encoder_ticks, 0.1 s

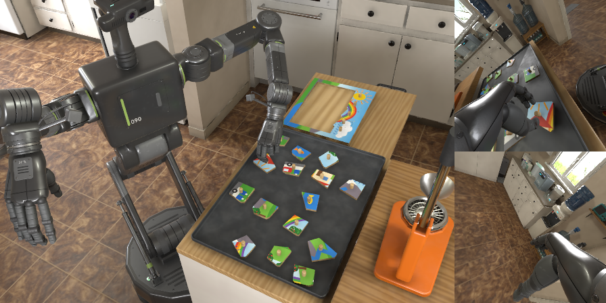R joints 124 46 -80 74 -106 103 -136, 530 -350 460, 0 0 -100, 92 -39 0, 96, tips 15 -12 123, 21 106 124, 4 106 125, -13 107 122, -28 104 102. L joints 79 101 -98 130 101 -40 -37, 280 326 53, 0 0 -100, -58 81 0, 27, tips 15 -26 124, 24 -68 126, 6 -68 126, -10 -40 66, -21 -39 60. Torso joints 298. Base. Camera 1195 -278 1102, -66 32 -68, 51 86 -8
3460,2573,1139,2893,839,3225,502,96,15,-12,123,21,106,124,4,106,125,-13,107,122,-28,104,102,2948,3202,928,3529,3194,1592,1622,27,15,-26,124,24,-68,126,6,-68,126,-10,-40,66,-21,-39,60,298,0,0,2048

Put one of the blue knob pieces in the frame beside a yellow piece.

3460,2573,1139,2894,839,3225,502,96,15,-12,123,21,106,124,4,106,125,-13,107,122,-28,104,102,2944,3197,923,3523,3197,1598,1616,28,15,-26,124,24,-68,126,6,-68,126,-10,-40,66,-21,-39,60,298,0,0,2048
